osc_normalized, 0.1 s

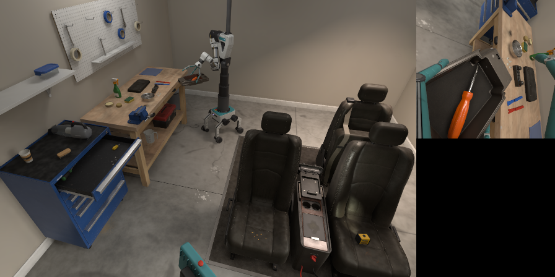R 578 76 643, 67 -9 -73, 26 -90 34, 175, tips 0 -102 194, 108 63 182, -99 61 189. Base. Camera 1919 2333 1748, -46 -65 -60, -82 58 0

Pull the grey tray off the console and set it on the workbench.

[0.000, 0.000, 0.000, 0.000, 0.000, 0.000, -1.00, 0.000, 0.000, 0.000, 0.000, 0.000, 0.000, 0.000, 0.000, 0.000, -0.021, -0.134, -0.037]
